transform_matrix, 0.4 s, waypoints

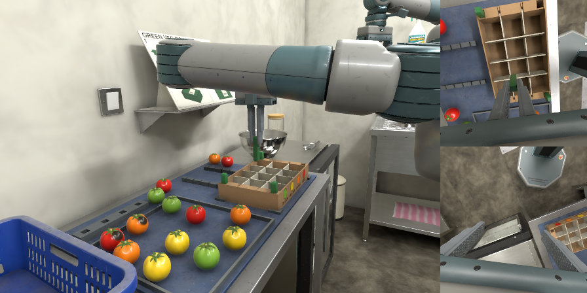R 490 -255 380, 0 0 -100, 0 100 0, 128. L 571 195 193, 0 0 -100, -86 -51 0, 15. Base. Camera -189 709 405, 87 -43 -24, -46 -89 -5
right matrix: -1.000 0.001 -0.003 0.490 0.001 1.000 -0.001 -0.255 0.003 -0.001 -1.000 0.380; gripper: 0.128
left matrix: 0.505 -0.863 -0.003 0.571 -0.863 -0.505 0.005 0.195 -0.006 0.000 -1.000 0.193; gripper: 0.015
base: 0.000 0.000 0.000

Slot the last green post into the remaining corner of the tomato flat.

right matrix: -1.000 0.001 -0.002 0.490 0.001 1.000 -0.001 -0.256 0.002 -0.001 -1.000 0.380
left matrix: 0.505 -0.863 -0.002 0.573 -0.863 -0.505 -0.002 0.033 0.001 0.002 -1.000 0.163; gripper: 0.000
